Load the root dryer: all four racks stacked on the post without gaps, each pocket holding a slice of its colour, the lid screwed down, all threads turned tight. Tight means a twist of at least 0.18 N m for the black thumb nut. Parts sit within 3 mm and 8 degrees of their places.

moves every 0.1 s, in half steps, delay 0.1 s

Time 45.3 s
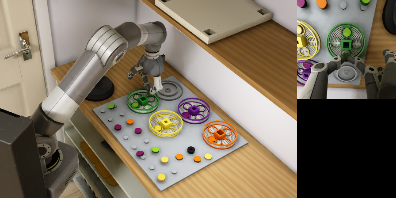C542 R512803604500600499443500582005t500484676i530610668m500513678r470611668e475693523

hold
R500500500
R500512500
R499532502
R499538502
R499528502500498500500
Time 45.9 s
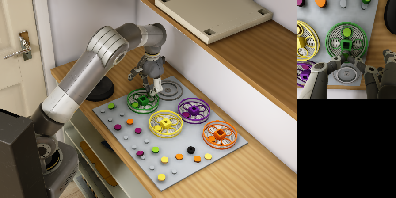C542 R512805604500600500443500582005t500484676i530610668m500513678r470611668e476694523

R500514500t500502499i500501499m500496499r500501499
R500506500t500500499i500507496m500500499r500506496
Rt500497500i500512491m500504500r500512491
Rt500496500i500512491m500505500r500512491
Rt500496501r500509493
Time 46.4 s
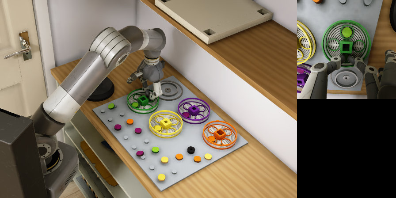C542 R512811604500600500442500582006t500484675i530618663m500513678r470616664e477696524

Rt500497500
Ri500503497
R500496500
R500486500
R494472491i500503497
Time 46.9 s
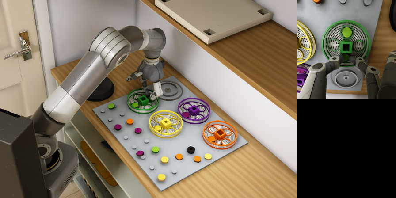C542 R512811604500600500442500582015t500480676i530623659m500518678r470625657e477696524

R486456475
R473454452
R459466429
R451482413
R449492409
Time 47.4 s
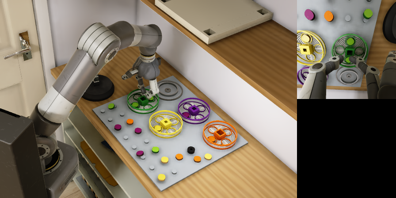C542 R506801594500600500442500582015t500480676i530622659m500518678r470625657e467686515

R449502409
R450508410e430466457
R460514427e446476469
R473520452
R487520478
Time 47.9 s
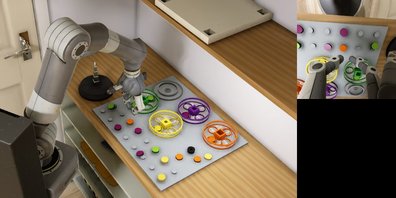C542 R492802570501600500442500582015t500480676i530622659m500518678r470625657e448675503

R496510492
hold
hold
hold
R502518501
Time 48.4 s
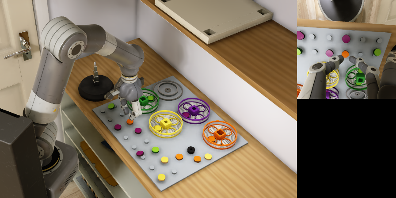C542 R491804567500600500442500582015t500480676i530622659m500518678r470625657e447674503

R503536500t500504500i500503498m500496500
R503534500t500505500m500495500
R502522501m500495500
R500510500t500505500m500495500
Rt500499501m500495500
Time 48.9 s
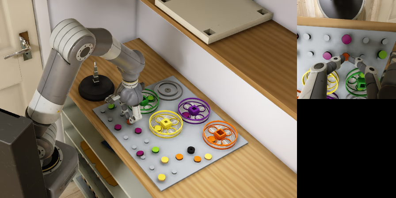C542 R491811567500600500442500582007t500484675i530624657m500514678r470625657e453677504

Rt500499500m500494499
Rm500493499
Rt500502499i500500501m500496498
R500498497t500504499i500495505m500494497r500497503
R504486498i500493506r500495504
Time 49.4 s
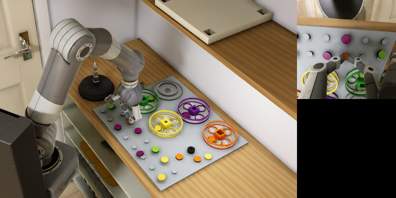C542 R491810567500600500442500582006t500483676i530625657m500512678r470625657e452677504

R517466498i500494505m500495498r500494505
R535452496i500497503r500495504
R565458494r500494505
R589472492
R602488491
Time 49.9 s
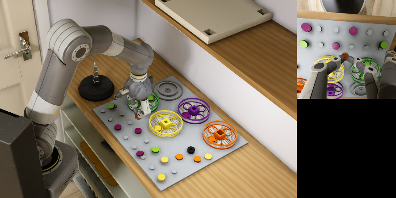C542 R502801566500600500442500581005t500483676i530617664m500512678r470617664e451676502

R602496491i500499501r500499500e567530491
R602498491r500501499
R603500490
R600500490r500497502
R600500490
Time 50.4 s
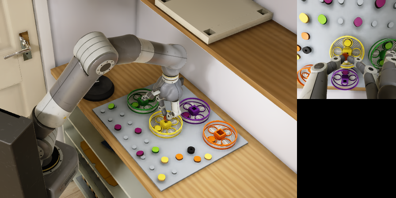C542 R531800563499600500442500582005t500483676i530616664m500512678r470615665e469684500

R602500491
R602500491
R602500491
R602500491
R602500491
